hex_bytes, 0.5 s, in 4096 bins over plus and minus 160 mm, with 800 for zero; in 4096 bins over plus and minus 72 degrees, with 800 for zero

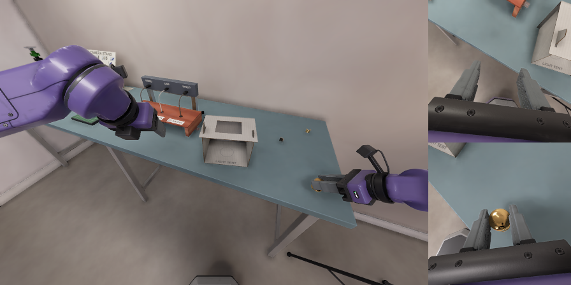R 338 408 264, -39 73 56, 85 4 53, 32. L -179 250 324, 0 83 56, 100 0 0, 60. Base. Head 0 42. Camera 479, 0 67 74, 100 0 0

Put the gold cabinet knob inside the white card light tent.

B5148FA7C76A78A947C318008008008008008005DF800800800800800
